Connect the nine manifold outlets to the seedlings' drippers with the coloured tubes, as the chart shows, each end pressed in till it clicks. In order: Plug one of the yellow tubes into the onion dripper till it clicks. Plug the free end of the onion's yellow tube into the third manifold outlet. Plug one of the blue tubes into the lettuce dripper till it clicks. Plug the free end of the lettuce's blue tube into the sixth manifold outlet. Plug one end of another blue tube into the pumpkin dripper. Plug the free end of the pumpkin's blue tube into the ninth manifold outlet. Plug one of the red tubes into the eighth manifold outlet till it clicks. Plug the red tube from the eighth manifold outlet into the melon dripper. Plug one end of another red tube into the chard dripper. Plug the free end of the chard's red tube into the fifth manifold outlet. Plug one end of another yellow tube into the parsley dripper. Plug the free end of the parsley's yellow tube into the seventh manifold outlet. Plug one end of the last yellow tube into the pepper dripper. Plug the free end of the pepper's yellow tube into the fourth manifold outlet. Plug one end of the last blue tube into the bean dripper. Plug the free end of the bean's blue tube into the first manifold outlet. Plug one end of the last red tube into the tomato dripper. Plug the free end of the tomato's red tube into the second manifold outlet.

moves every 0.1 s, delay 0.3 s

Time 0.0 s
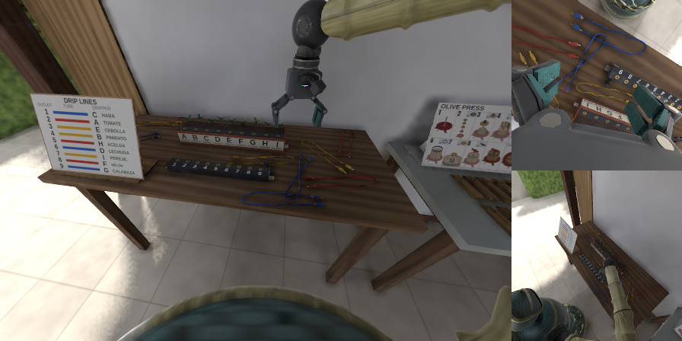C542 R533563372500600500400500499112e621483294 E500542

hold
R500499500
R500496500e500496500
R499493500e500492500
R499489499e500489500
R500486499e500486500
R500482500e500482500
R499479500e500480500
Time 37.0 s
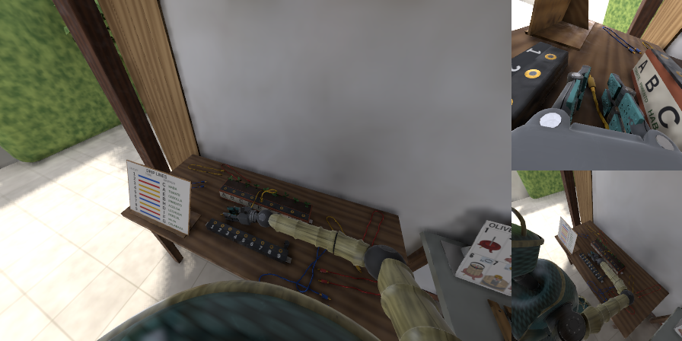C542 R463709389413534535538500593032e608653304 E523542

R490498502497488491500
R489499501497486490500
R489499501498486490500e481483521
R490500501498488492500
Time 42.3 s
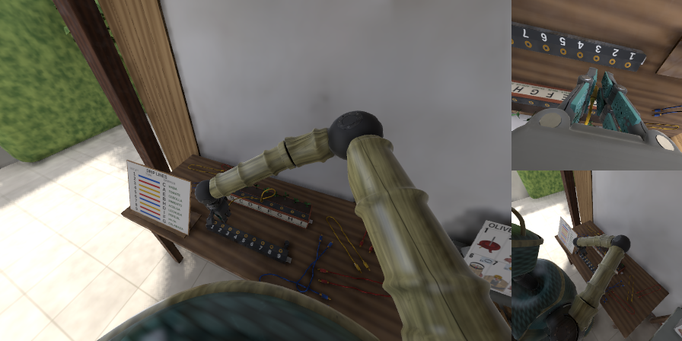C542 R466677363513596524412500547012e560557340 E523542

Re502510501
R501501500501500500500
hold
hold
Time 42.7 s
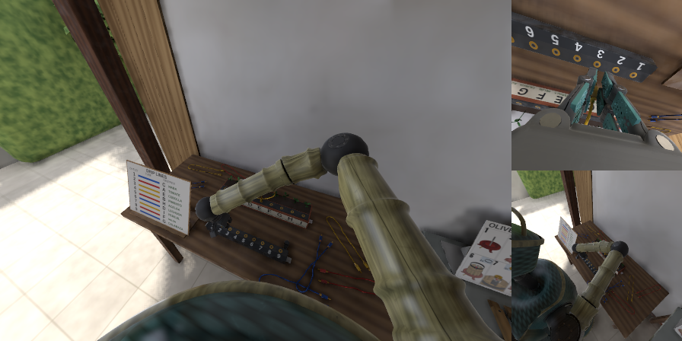C542 R466687362515593533408500540012e560569342 E523542

hold
hold
R500507498501500499500e504516500
R500515495e507531501
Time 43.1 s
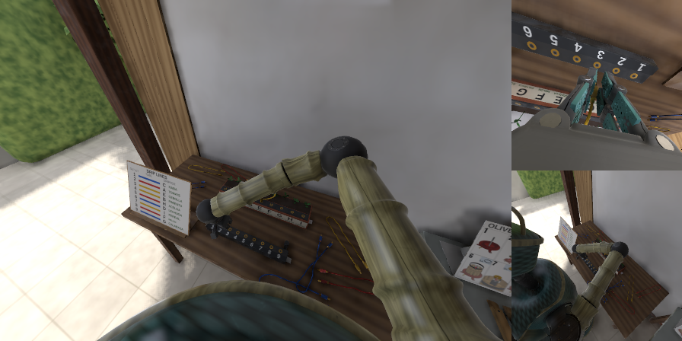C542 R466689362515593534408500540012e560572342 E523542

R500521494502500499500
R500521495e495519500
R499519495e501522499
R500512499e504519499
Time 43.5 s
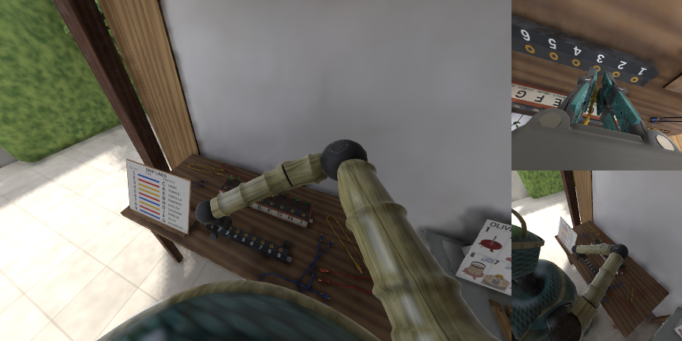C542 R466690361515592535408500540012e562577342 E523542

R501508500e504516499
R500506499e505517499
Re503509499
R500501500
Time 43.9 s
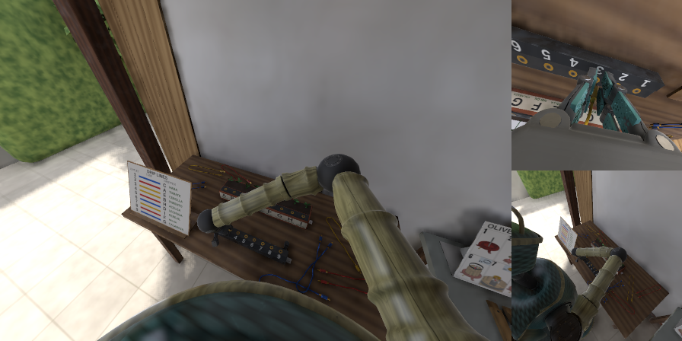C542 R466699360516592536408500540012e561587342 E523542

hold
hold
hold
R500502500
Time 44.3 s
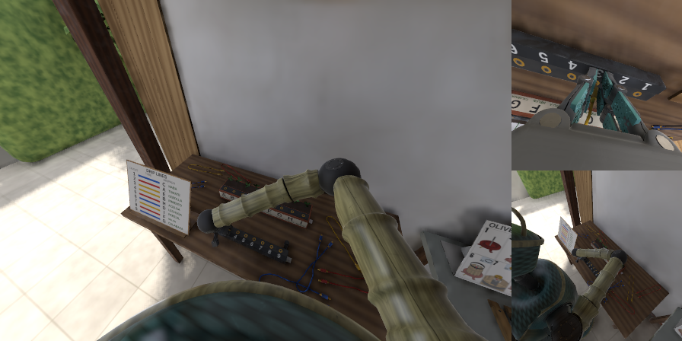C542 R466700360516592536408500540012e563590341 E523542

R500504500499500500500
R500505500495500502500
R500506501491500504500
R500505500489500505500e518513497
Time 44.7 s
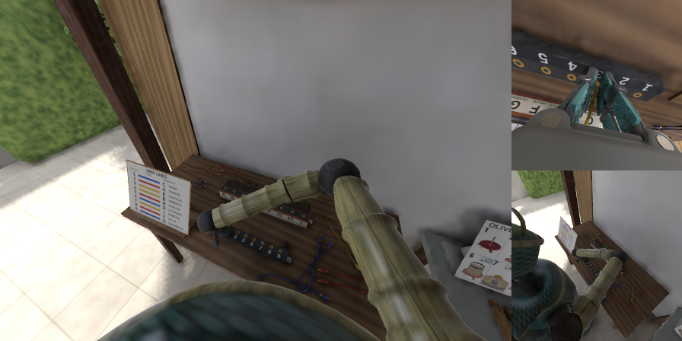C542 R466700360516592536408500540012e563590341 E523542

R500507499489499505500
R500510499492499504500
R500512500
R500510500
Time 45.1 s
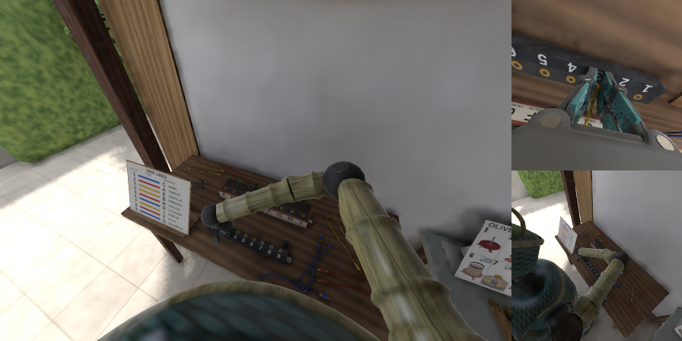C542 R466701360511596526408500540012e567593341 E523542

hold
hold
R500503500
R500499500
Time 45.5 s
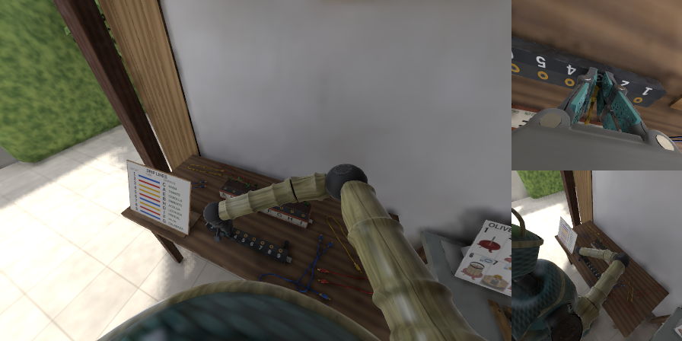C542 R466702360509597522408500540012e569595341 E523542

R500498500
hold
hold
R500498499500500500512
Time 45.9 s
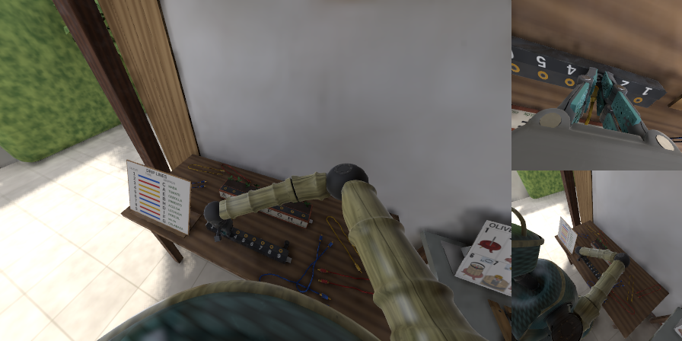C542 R466702360509598520408500540012e570594340 E523542

hold
hold
hold
R499498500
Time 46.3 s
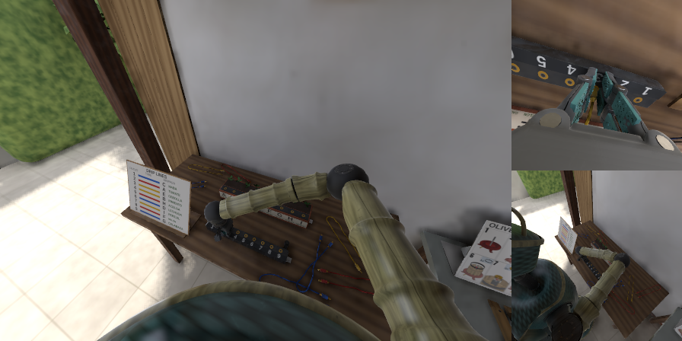C542 R466702360508598520408500539020e570594340 E523542

R499494499
R498486496e500493501
R497477494e502488501
R497469493e503483501
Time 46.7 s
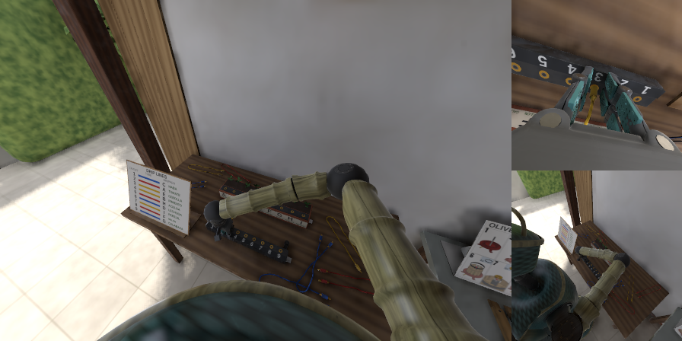C542 R466701359508598520408500539024e570594340 E523542

R497464492e503479501
R498463490e502477501
R498461489500499500500e505478500
R507467484499495500536e513480499
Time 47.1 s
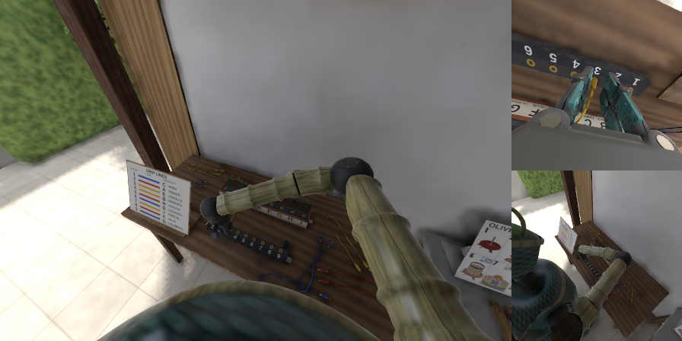C542 R465690357508598520408499539024e571588340 E523542

R520480478498490500500
R534495472497484500500e539490492
R544505470497480501500e549495489
R550513468495478500500e551497486
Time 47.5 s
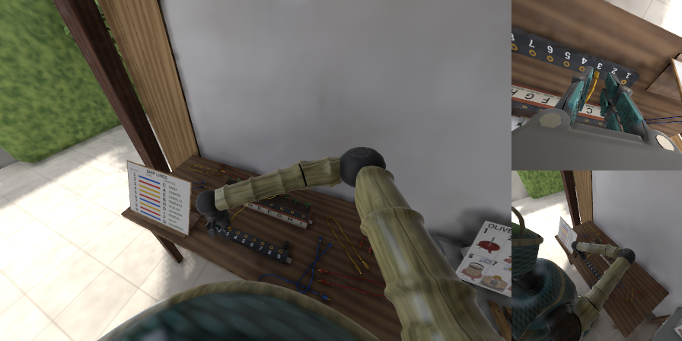C542 R467675351507598520406500535029e575579340 E523542

R550514469494478500500e551496483
R550516468491478499500e550499482
R551514470489477498500e548498480
R551514470487476498500e541495480
